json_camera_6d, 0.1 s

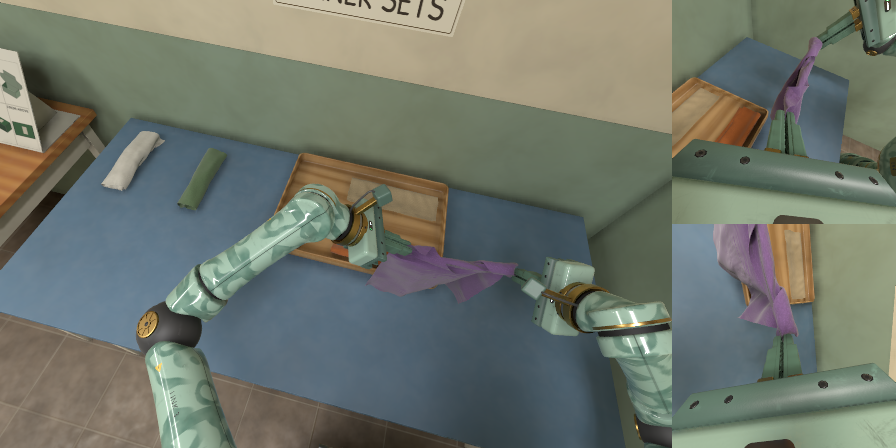R 341 97 621, -12 -16 98, 13 -98 -15, 2. L 129 45 641, 80 30 53, 2 86 -52, 2. Base. Camera 874, 5 -53 -85
{"right": {"position": [0.341, 0.097, 0.621], "rotation": [-0.984, -0.109, -0.138, 0.130, -0.980, -0.148], "gripper": 0.002}, "left": {"position": [0.129, 0.045, 0.641], "rotation": [0.605, -0.419, -0.677, 0.017, 0.857, -0.515], "gripper": 0.002}, "base": [0.000, 0.000, 0.000]}

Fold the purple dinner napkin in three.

{"right": {"position": [0.341, 0.096, 0.622], "rotation": [-0.984, -0.109, -0.138, 0.129, -0.980, -0.148], "gripper": 0.004}, "left": {"position": [0.129, 0.045, 0.642], "rotation": [0.605, -0.420, -0.676, 0.018, 0.857, -0.516], "gripper": 0.000}, "base": [0.000, 0.000, 0.000]}
